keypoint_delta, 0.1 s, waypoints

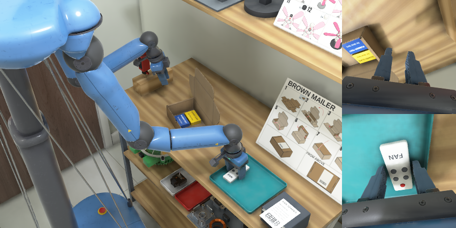R 188 1260 1107, 13 99 11, -65 0 76, 52. L -82 1136 1548, 24 97 9, 13 -13 98, 28. Base. Camera 1282, -3 65 76, 100 5 0

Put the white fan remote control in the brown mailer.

R498502499499499504506499499 L500500500 B500500500
